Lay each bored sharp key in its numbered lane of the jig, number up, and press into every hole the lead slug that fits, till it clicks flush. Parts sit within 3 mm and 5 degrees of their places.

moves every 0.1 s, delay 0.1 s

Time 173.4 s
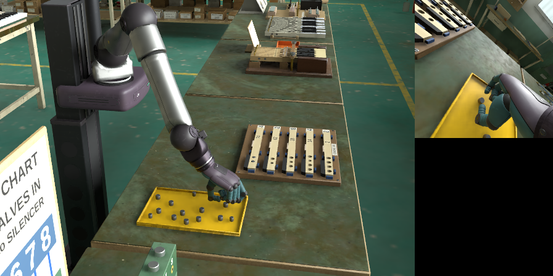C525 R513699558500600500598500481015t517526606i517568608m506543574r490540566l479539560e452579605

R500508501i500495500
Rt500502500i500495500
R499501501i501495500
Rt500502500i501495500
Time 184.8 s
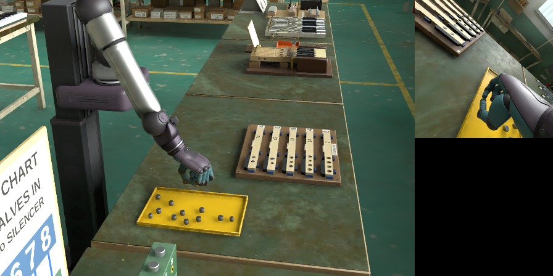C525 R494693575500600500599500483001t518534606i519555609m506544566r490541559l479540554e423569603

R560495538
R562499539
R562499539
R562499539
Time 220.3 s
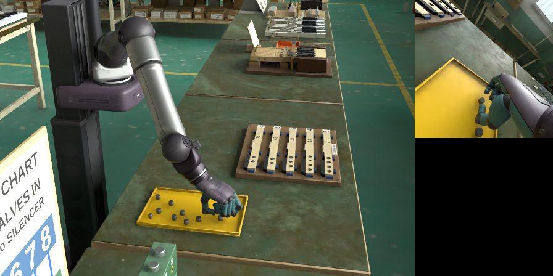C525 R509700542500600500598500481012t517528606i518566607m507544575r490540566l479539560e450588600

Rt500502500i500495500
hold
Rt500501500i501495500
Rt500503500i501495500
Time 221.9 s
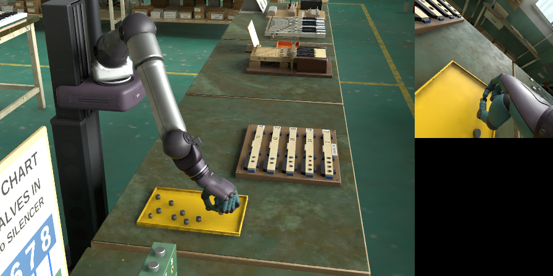C525 R510695543500600500598500481003t518533606i518558608m507544567r490541559l479541554e451586602

R536483541
R542494548
R544497550
R544499551e525490522
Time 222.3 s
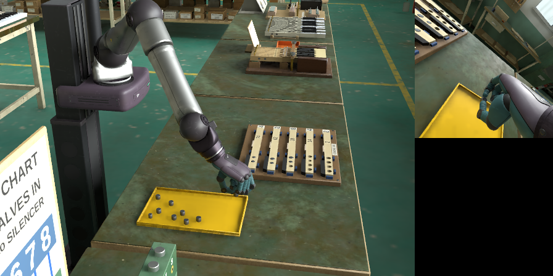C525 R522690556500600500598500481003t518533606i519558608m507544566r490541559l479541553e456577608

R543499550e526492523
R544499551
R543499550
R543498551
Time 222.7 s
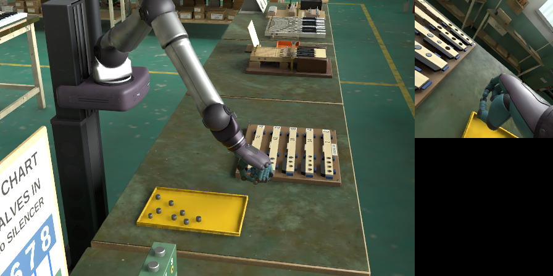C525 R537690573500600500598500481003t518533606i519558608m507544566r490541559l479541553e464574616

R543499550
R544499550
R543500549
R541501547
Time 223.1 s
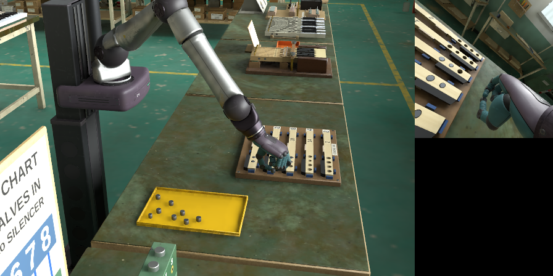C525 R553690592500600500598500481003t518533606i519558608m507544566r490541559l479541553e475574627

R536503542
R525508530
R514512518
R505510507
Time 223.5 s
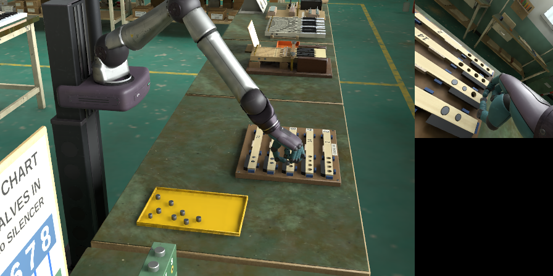C525 R563692603500600500598500481003t518533606i519558608m507544566r490541559l479541553e482576635

hold
hold
hold
hold
hold
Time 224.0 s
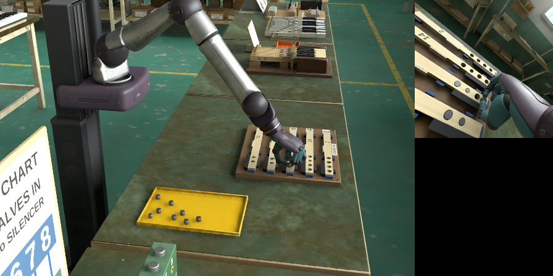C525 R564694604500600500598500481003t518533606i519558608m507544566r490541559l479541553e483577634

hold
hold
R499500500
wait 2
R501499504
R503499508
R504499510
R503500509
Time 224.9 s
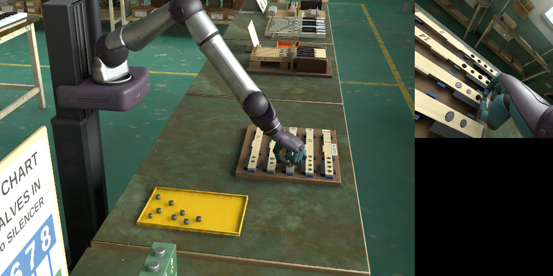C525 R564694605500600500598500481003t518533606i519558608m507544566r490541559l479541553e483577635

hold
R500501503
R500503501
R500504501
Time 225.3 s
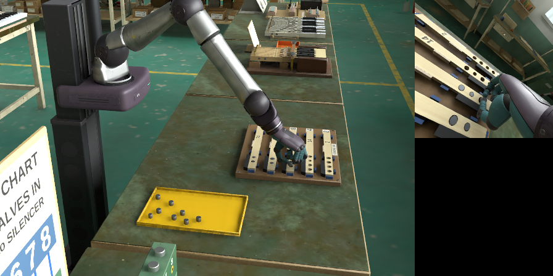C525 R565694607500600500598500481003t518533606i519558608m507544566r490541559l479541553e484577636

R499505500
R499504500
R499503500
hold
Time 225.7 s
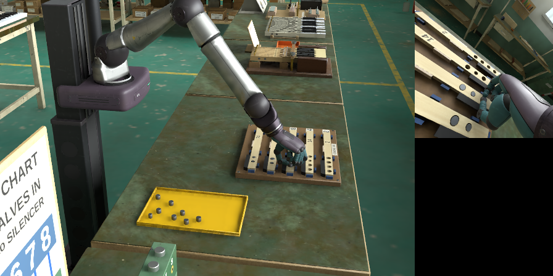C525 R565696607500600500598500481003t518533606i519558608m507544566r490541559l479541553e484579635

hold
hold
Rt500501500i500498499
Rt500501500i500499500
Rt500498500i500502500
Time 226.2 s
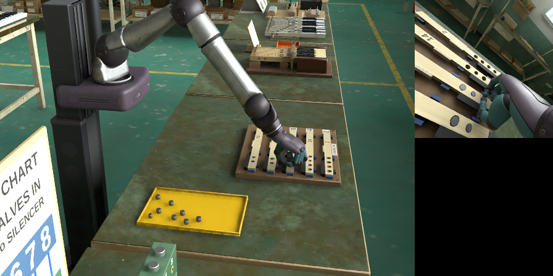C525 R565696607500600500598500481003t518533606i519558608m507544566r490541559l479541553e484579635

Rt500495501i500505500
Rt500490501i499511500m500500502r500500502l500499501
Rt499493501i498512500m500499505r500499503l500498503
Rt499495500i498509499m500500506r500498503
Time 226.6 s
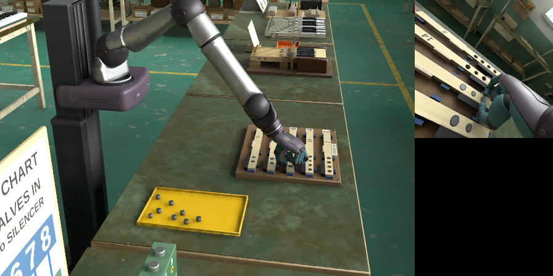C525 R565696607500600500598500481010t518529607i518563608m507544567r490541560l479541553e484579635

Rt499499499i499502500r500499503l501498503
Rt500500499i500498500m499500503l501499502
R499498500t500501499r500500502
R498493500r500500502l500500501e501496506
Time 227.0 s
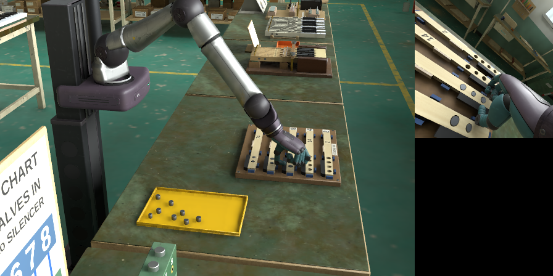C525 R565696607500600500598500481017t517524606i517569608m506544573r490539564l479538557e484579635

R497485499l500500501e500491510
R489480492500503500500r500501501
R476482479500507500500l500501501
R463487467501511500500
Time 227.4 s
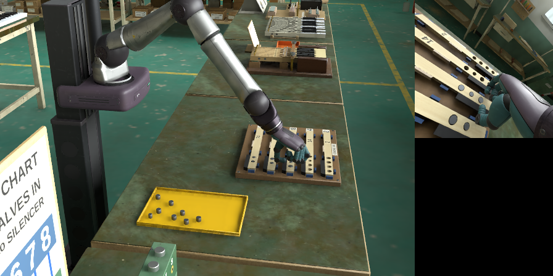C525 R564693606500600500598500481016t517525606i517569608m506543574r490539565l479538558e484576637

R453494458501514500500l500501501
R450498455500515500500
R448499454500516500500
R448500455500516500500
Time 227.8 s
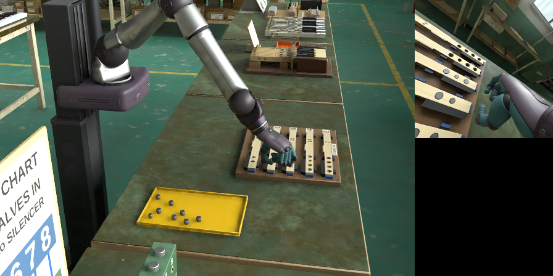C525 R551690594500600500594500467016t517525606i517569608m506543574r490540566l479539559e475571630

R448499454500515500500
R448499454500515500500
R448500454500515500500
R449500455500516500500
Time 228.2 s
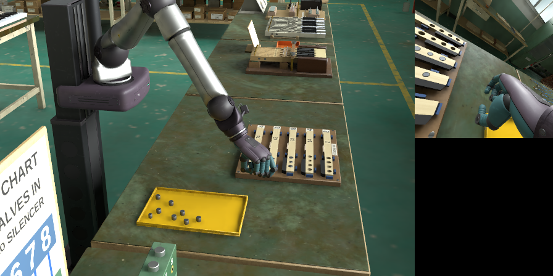C525 R532690576500600500586500448016t517525606i517569608m506543574r490540566l479539560e460569618

R449500455500516500500
R449499455500516500500
R448499455500516500500
R448499455499515500500
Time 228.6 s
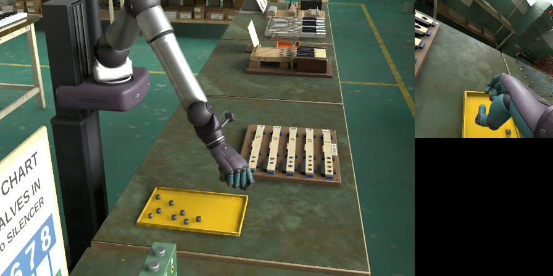C525 R517690562501600500576500435016t517525606i517569608m506543574r490540566l479539560e453569613

R449499455499515501500
R453505459500514501500
R461515465500512500500
R472524476500509500500
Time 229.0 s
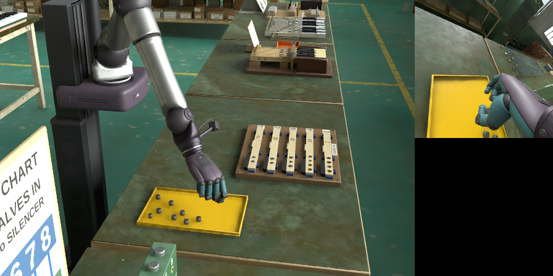C525 R500690547500600500563500423016t517525606i517569608m506543574r490540566l479539560e448569610

R483526486
R493519495e482518482
R498511500e487511489
Re491505494
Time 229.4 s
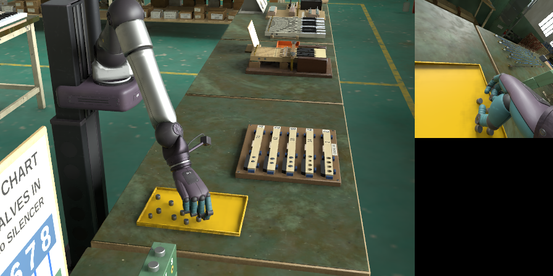C525 R493698540500600500557500418016t517525606i517569608m506543574r490540566l479539560e443576603

hold
hold
hold
R500503501t501504500i501495500
R500507501
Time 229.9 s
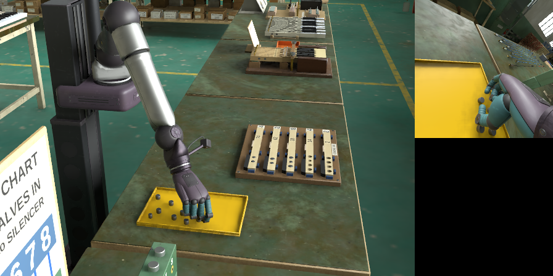C525 R493699540500600500557500418016t517525606i517569608m506543574r490540566l479539560e441577602

R500507501t501504500i501495500
Ri500495500
Rt500502500i500495500
Rt500502500i500495500
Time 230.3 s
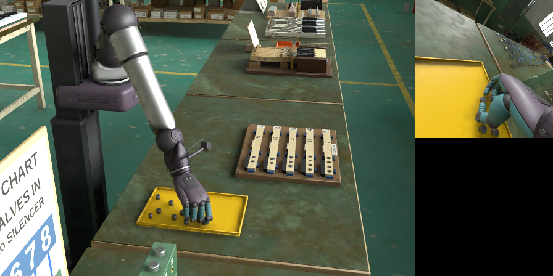C525 R494702540500600500557500418009t518530606i518563608m506543574r490540566l479539560e439579600

Rt500503500i501495500
Rt500503500i501495500
Ri500497500
Rt500501499i500498498
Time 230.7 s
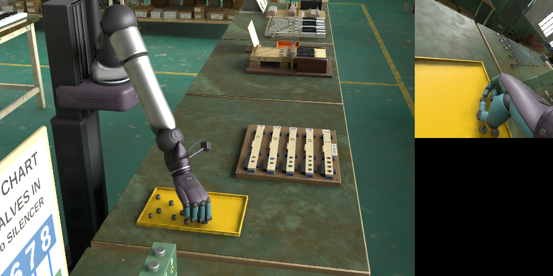C525 R494702540500600500557500418003t518532606i519558609m506543574r490540566l479539560e439579600

Rt501503498i501496497m500500498r500500498l500500498
Rt501505497i501494496m500500497r500500497l501500497
hold
R499497501t500505498i501493497m500500497r500500497l501501497
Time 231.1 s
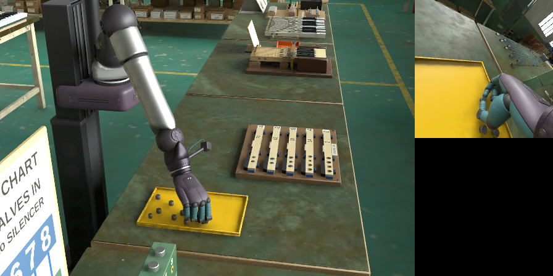C525 R494702540500600500557500418002t518533606i519558608m506543572r490540564l479539558e439579600

R499489501t499504498m500500497r500500497
R501478503t499502499i501495498m500500497l500500498
R511468512500498500500i501496498m500500497r500501497l500500498
R523465522500496500500
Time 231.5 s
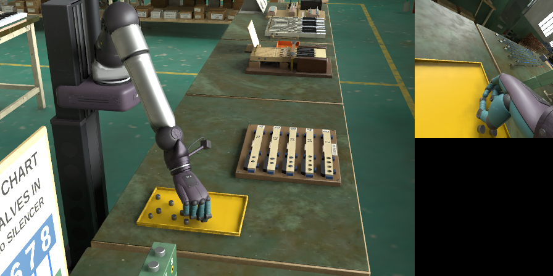C525 R494698540500600500557500418002t518534606i518558609m506543568r491540560l479540555e444574604

R537474535500493500500m500501499r499501499l500501499
R546485542500491500500
R551495548500490500500
R553499549500490500500
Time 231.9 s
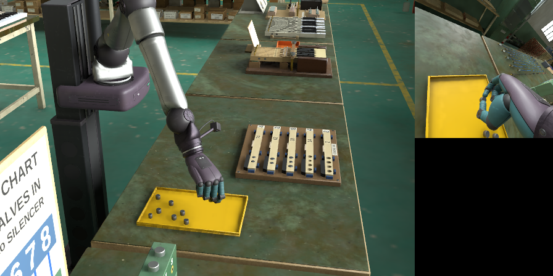C525 R504690549500600500563500422002t518534606i519558609m506544566r490541559l479541553e452569612

R553499550500490500500
R554499550500489500500
R554499550500489500500
R554499550500489500500
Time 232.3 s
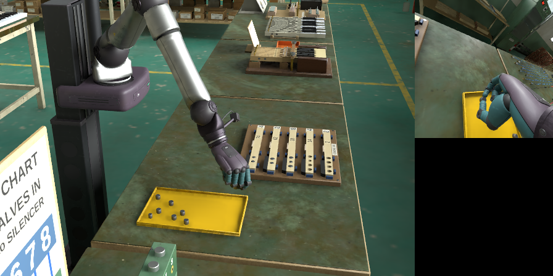C525 R522690566500600500571500430003t518534606i519558609m506544566r490541559l479541553e461568619

R554499550500490499500
R554499549500490499500e545507547
R553499549500490500500e545510553
R554499549500489500500e546514559
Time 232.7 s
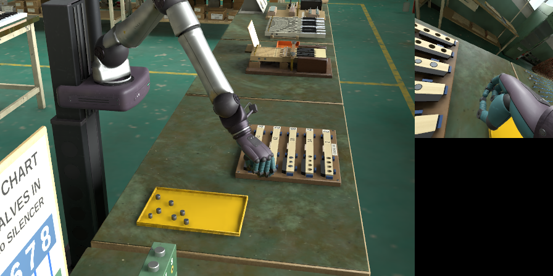C525 R540690582500600500579500439003t518534606i519558609m506544566r490541559l479541553e474569631

R554499550499489500500e540517557
R554499549499490500500
R553499549500490499500
R553499549500490500500
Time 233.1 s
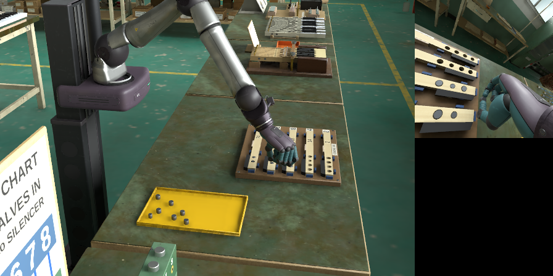C525 R559690599500600500586500450003t518534606i519558609m506544566r490541559l479541553e488574651

R551500547500490499500
R547503543500491500500
R534508531500493499500
R520512519
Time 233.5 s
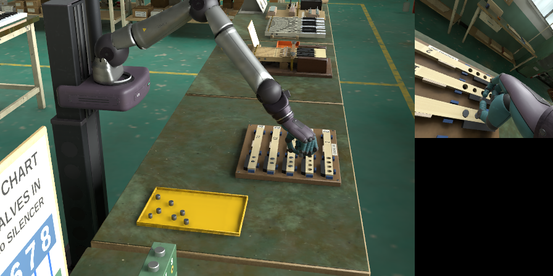C525 R576690615500600500592500460003t518534606i519558609m506544566r490541559l479541553e496582665

R508511508
hold
hold
hold
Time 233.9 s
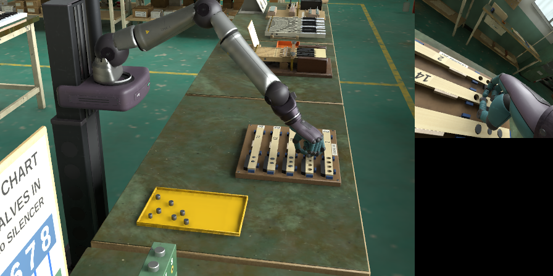C525 R582694620500600500593500463003t518534606i519558609m506544566r490541559l479541553e498587668

hold
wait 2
R498499498
hold
hold
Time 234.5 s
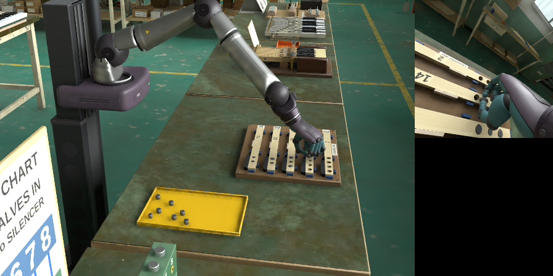C525 R582694620501600500593499463003t518534606i519558609m506544566r490541559l479541553e498587667

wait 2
R502499504
R504499508500500501500
R505499510
R503500509
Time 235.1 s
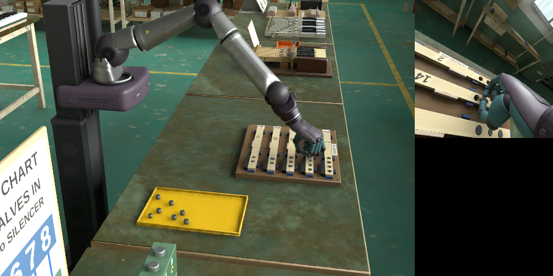C525 R582694621500600500593500463003t518534606i519558609m506544566r490541559l479541553e499587668

R501500505
R500501503
R500503501
R499504500t500501499i501495497l500500501
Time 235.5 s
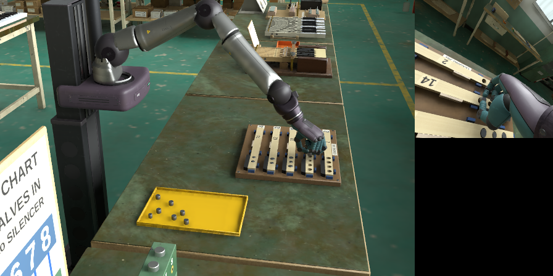C525 R583694623500600500593500463003t518534606i519558609m506544566r490541559l479541553e499588671

R499505499
R499504499
hold
R499501500
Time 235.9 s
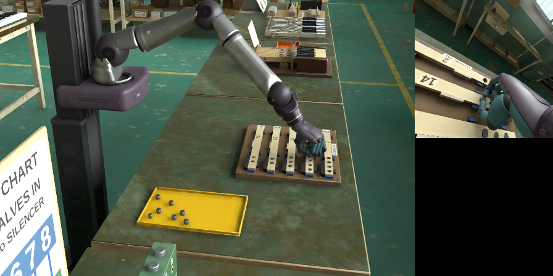C525 R583696623500600500593500463003t518533606i519558608m506544566r490541559l478541554e500589670

hold
hold
hold
Ri500497498
Rt500501500i500499500
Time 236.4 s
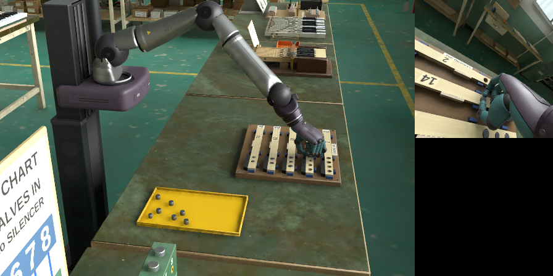C525 R583696623500600500593500463003t518533606i519558608m506544566r490541559l478541554e500590670

Rt500499500i500501500
Rt500496501i500503500
Rt500494501i500505500
Rt499492501i499510500m500499503r500500502l500499502
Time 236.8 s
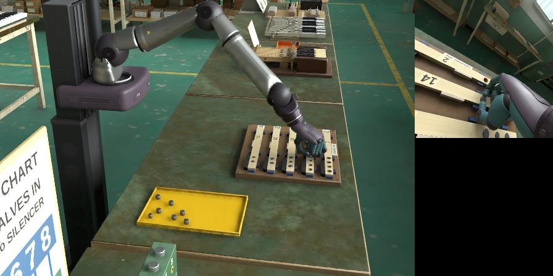C525 R583696623500600500593500463008t518530607i519560608m506544566r490541559l478541554e500590670

Rt499497499i498510499m500499505r500499505l501498503
Rm500500506l501499504
Ri500500499r500500504l501499503
R499498500i500498500m500500503r500500502
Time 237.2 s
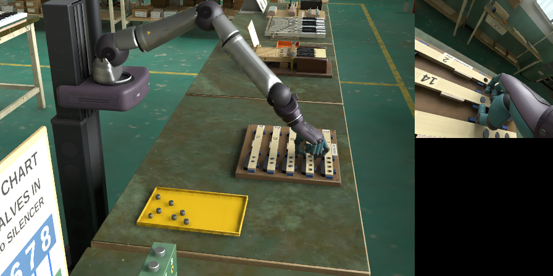C525 R583696623500600500593500463016t517526606i517570607m506544572r490540564l479539558e500590670

R498496500r500500502l500500501
R497489499
R493482496500501500500
R480481487500505500500e492481501
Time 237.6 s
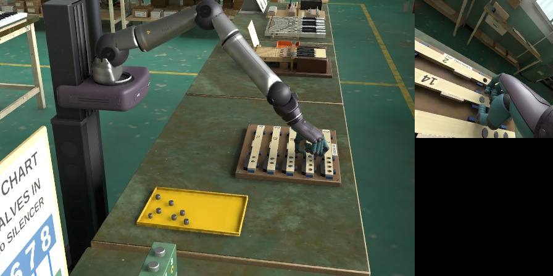C525 R583694623500600500593500463014t517527606i517568607m506543574r490540566l478539559e499589670

R464485478500509500500e488474495
R450491469500512500500e485471485
R443495465500514500500e482469476
R440499462500515500500e479471467
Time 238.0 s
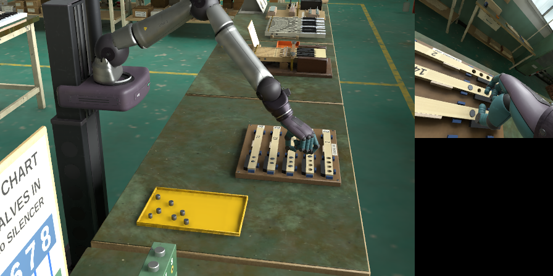C525 R572690616500600500589500454014t517527606i517568607m506543574r490540566l478539559e496580669

R440500462500515500500e475472459
R440501462500515500500
R440500463500515500500
R439500463500514500500
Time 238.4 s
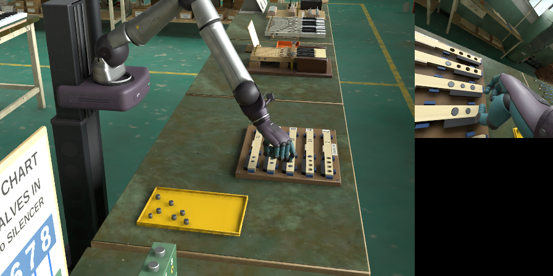C525 R552690603500600500579500439014t517527606i517568607m506543574r490540566l478539559e487570655

R440499464500513500500
R440499464500512500500
R441499464500511500500
R440500464500510500500
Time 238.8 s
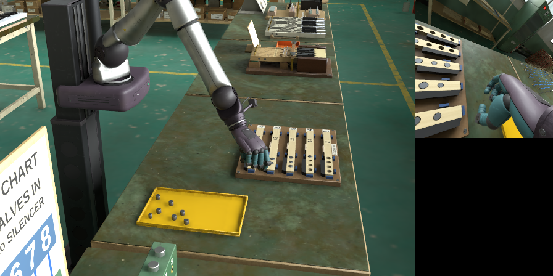C525 R533690590500600500569500428014t517527606i517568607m506543574r490540566l478539559e471564634

R440500463500510500500
R440500463501509500500
R441500464501508500500
R441499464500507500500e455499475
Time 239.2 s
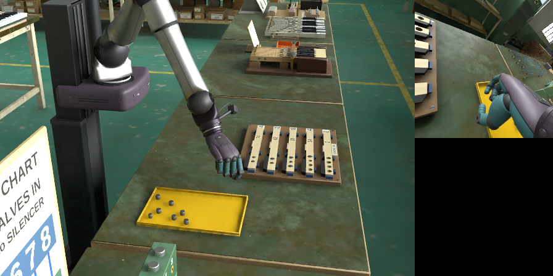C525 R513690578500600500560500420014t517527606i517568607m506543574r490540566l478539559e457562622

R441499464500506500500e453500476
R440499463500506500500e452501479
R440499463500505500500e453502481
R441500464500504500500e453503484
